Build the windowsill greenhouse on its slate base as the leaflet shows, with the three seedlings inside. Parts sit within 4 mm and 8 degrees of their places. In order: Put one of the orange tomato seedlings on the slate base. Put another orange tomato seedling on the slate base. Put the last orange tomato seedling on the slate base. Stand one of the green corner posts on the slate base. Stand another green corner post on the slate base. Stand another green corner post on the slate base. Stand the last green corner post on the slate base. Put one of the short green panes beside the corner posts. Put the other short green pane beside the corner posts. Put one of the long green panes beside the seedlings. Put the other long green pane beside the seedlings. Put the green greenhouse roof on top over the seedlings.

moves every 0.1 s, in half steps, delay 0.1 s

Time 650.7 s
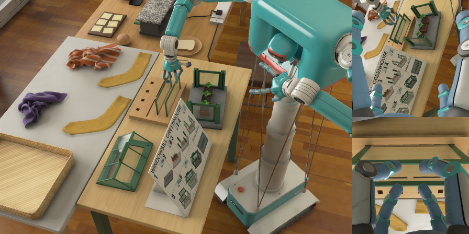C547 R485846637504600499411503454035t500476623i524500623m500524624r476500623e510765699 L576762534463551577585486550126t500573623i573500623m500427623r427500623e658761468

R500502500t500504500i497500501m500495500r505500500
R497518501t500505500i496500500m500494500
R493536503t500505500i495500500m500494500r505500500
R495550501t500505500i494500500m500494500r506500500
R497554501t500505500i495500500m500494500r506500500
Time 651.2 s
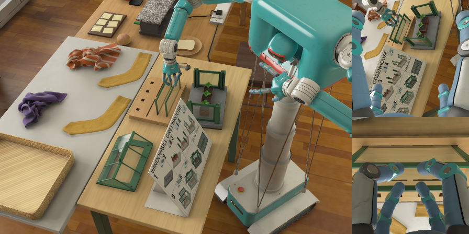C547 R484852637504600499411503454025t500481623i520500623m500519624r481500623e511767697 L576762534463551577585486550126t500573623i573500623m500427623r427500623e658761468

R500548500t500505500i495500500m500494500r506500500
R502536501t500505500i494500500m500493499r506500500
R502518501t500505500i495500500m500493499r506500500
R502504501t500505500i494500500m500494499r506500499
Rt500505500i494500500m500494500r506500500
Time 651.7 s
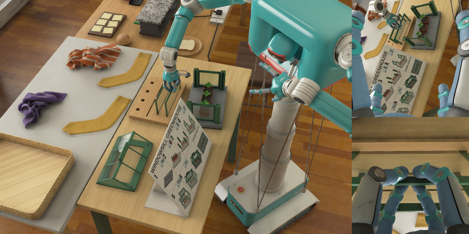C547 R484862637504600499411503454009t500488623i513500624m500510623r489500624e512774694 L576762534463551577585486550126t500573623i573500623m500427623r427500623e658761468

Rt500500499i496500500m500500499r506500500
Rt500508495i488500492m500487492r513500492
Rt500517489i476500483m500476482r524500482
R502496501t500523484i469500473m500469474r531500472
R500480500t500521485i470500476m500470476r530500474
